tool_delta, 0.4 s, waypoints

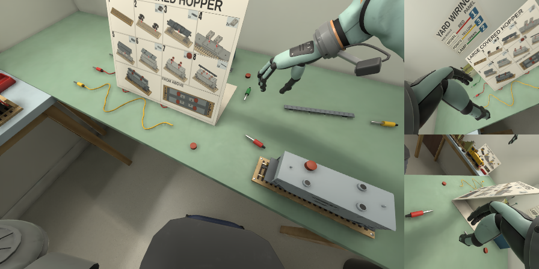R 166 284 290, -5 100 0, -96 -5 28, 33, tips 12 16 105, 18 62 106, 4 62 106. L -368 52 299, 0 100 0, -28 0 -96, 72, tips 13 3 104, 17 -82 105, 3 -82 105. Base. Camera 1200, -5 87 49, 100 6 0

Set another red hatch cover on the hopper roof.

R363549529503498529501t500500500i500500500m500500500 L500500500500500500501t500501500i500500500m500500500 B500500500
